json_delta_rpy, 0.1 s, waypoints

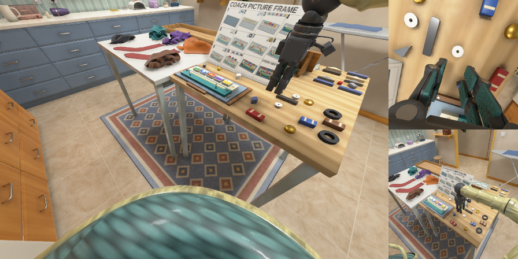R 623 -83 897, 0 0 -100, -94 35 1, 35. Base. Camera 111 29 1136, 62 25 -74, 38 -92 0

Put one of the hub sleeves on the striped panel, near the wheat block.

{"arm": {"position": {"x": -0.3, "y": -0.5, "z": -2.2}, "rotation": {"roll": -0.3, "pitch": -0.2, "yaw": 0.0}}}
